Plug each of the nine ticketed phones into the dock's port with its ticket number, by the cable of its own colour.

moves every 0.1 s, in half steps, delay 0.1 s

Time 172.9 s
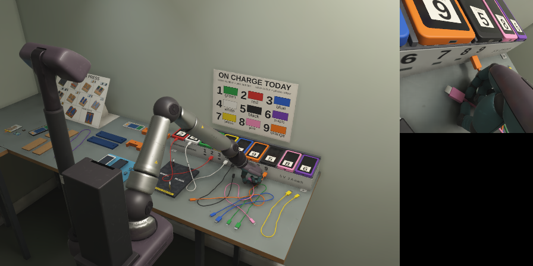C530 R560752562501600497599500514000t517536607i518558608m507544574r490540566l479539559e471643531

Ri501495500
Rt500501499i500495499
Rt500503500i500495499
Rt501504498i501495497m500500499
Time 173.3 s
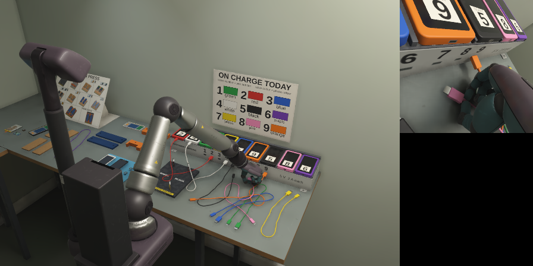C530 R560752562501600497599500514000t517537607i519553609m507544574r490540566l479539559e471643531

Rt502513492i503487491m500500497r500501498l500500498
Rt503521485i505480484r500500497l501500497
Rt503519487i504482486m500500497r500500497
Rt502516490i503485489m500500497r500500497l501501498
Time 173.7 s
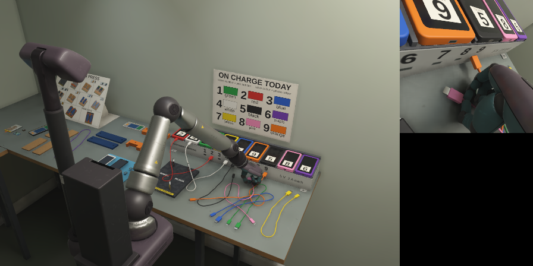C530 R560752562501600497599500514000t518539606i519551607m507544571r490540563l479539557e471643531

Rt502513492i503487491m500500497r500500497l500500498
Rt501510495i502490494m500500497r500501497l500500498
Rt501507496i502492495l500501499
Rt500504498i501495497r500501500l500501500
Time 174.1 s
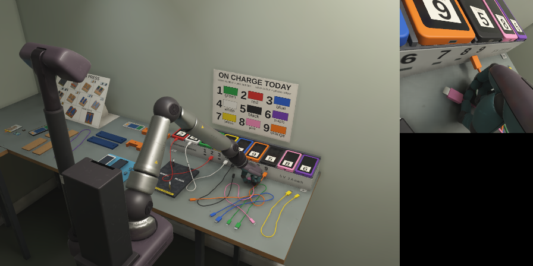C530 R560752562501600497599500514000t518538606i519551608m507544568r490541560l479540554e471643531

Rm500500501r500500502l500500501
R500490498502500500500m500500502l500499502
R500476498506500501500m500500503r500500502
R500460498508506501500i501495497
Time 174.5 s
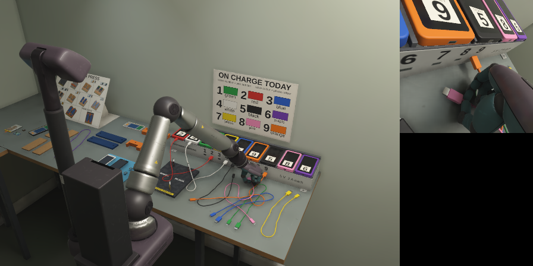C530 R560750562500600498599500514000t518538606i519551608m507544569r490541562l478540556e471642530

R500452498506514501500
R498460498502524500500t500505497i501494496
R500476498500534500500t501506497
R500490498500542498500t501507497i502493496m499500499
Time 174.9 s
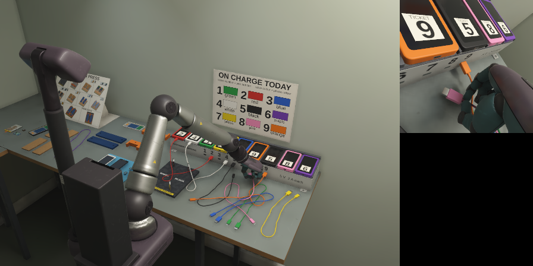C530 R560744562500600500600500505000t518538606i519551608m507544570r490541562l478539556e468640529

R502496498500544498500t501507496r500500499
R500498498500546498500t501508496i501492495m500500499
R500498498500546498500t500507496i497494496
R500498498500546498500t500504498i498496497
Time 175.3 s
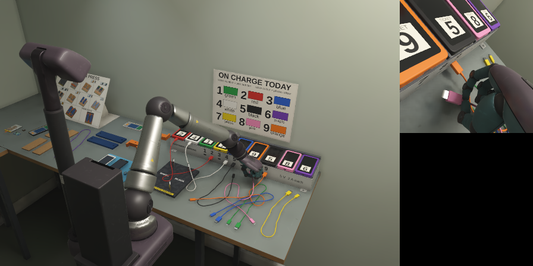C530 R561743562501600500598499479000t517538606i520551608m506544569r490541562l478539556e463645536

R500498498500544500500t501505498i501495497m500500501r500500501
R502504498500540500500
R502512498500532500500
R505516497500522500500
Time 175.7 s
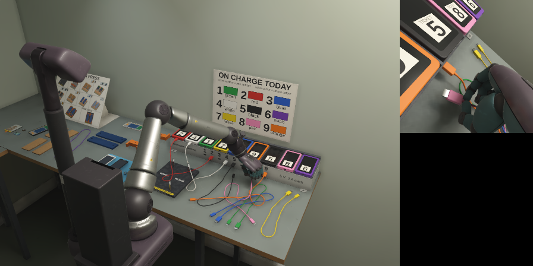C530 R561744562502600500588499453000t516537607i519551608m507544570r490541562l478539556e461652543

R502510498
hold
hold
hold
R505498507504506501500
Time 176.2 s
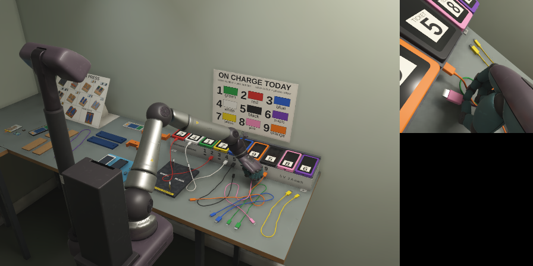C530 R561746562501600500586499449000t516538607i519551608m507544570r490541562l478539556e462654544

R509498516508512503500
R512498523508514503500
R513498521508512503500
R509498518
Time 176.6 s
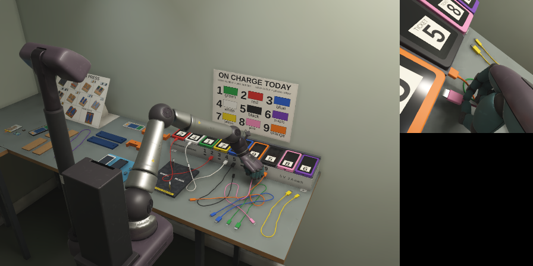C530 R563745566500600504582502443000t516538607i519551608m507544570r490541562l478539556e464656545

R510498514
R508498514502502500500
R506498511
R504498509
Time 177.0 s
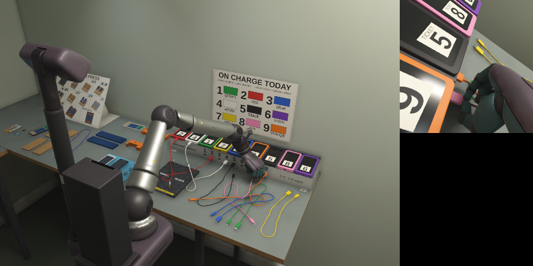C530 R564745568500600505581503441000t516538607i519551608m507544570r490541562l478539556e466658545

hold
Rt502506497i501494496
Rt502507496i501493495
hold
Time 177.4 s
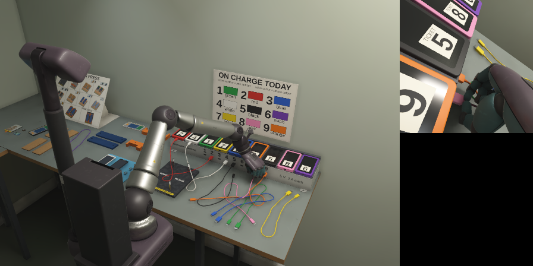C530 R564745568499600505581503441000t516538607i519551608m507544570r490541562l478539556e467658545

Rt503508496i502492495m500500499r500500499
Rt503509495i502491494l501501499
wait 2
R503498509t503511494i502490493m500500499r499500499
R504498513
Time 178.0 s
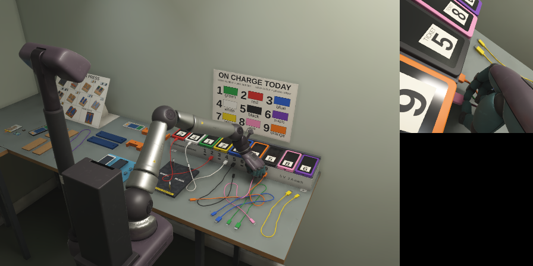C530 R564745568499600505581503441000t516538607i519551608m507544569r490541561l479540555e467658545

R507498518t503512493i502488492l500500499
R507496519
R507496519
R504498513t503513492i502487491m500500499r500501499
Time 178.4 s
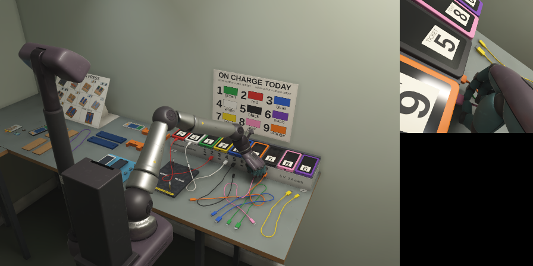C530 R565745570500600505581503441000t516538607i520551608m507544568r490541561l479540555e467659546

R501498504
R500498498t504515491i503486490m500500498r500501499l500500499
hold
R501498496t504516490i503485489r500500499
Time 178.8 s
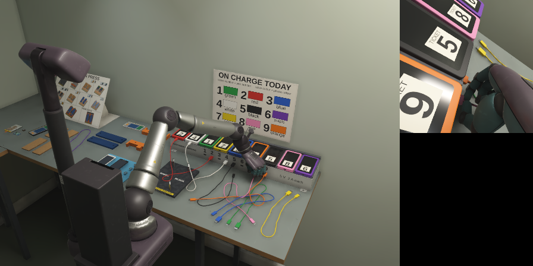C530 R565745570500600505581503441000t516538607i519551608m507544567r490542560l478540554e467659546

hold
R500498498t504517489i504484488
hold
Rt504518488i504483487m500501499r500501499l501501499
Rt504516490i504485489m500501500
Rt503508495i502495494m500500502r500500502l500500502
Rt502498500i499506499m500497505r500499505l501497504
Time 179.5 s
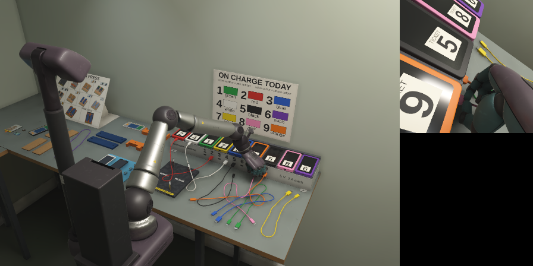C530 R565745570500600505581503441000t516538607i519551608m507545566r490542558l479541553e467659545

Rt502494501i499510500m499499508r500499503l501498505
Rt501492502i497511501r500500502l500499504
Rt501493501i498506501r500500502
Rt501496500i499501500
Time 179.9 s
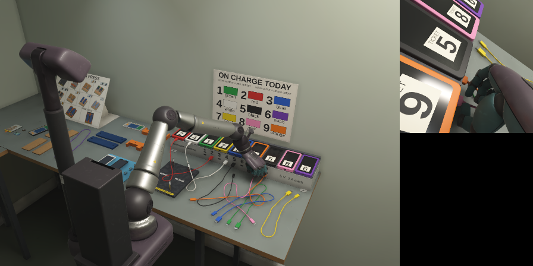C530 R565745570500600505581503441006t517532607i518563608m506543574r490541563l478539559e467659545

Rr500500502
Rt501499499l501500501
Rt501500499r500499501
Rt501501500r500499501
Rt500502500
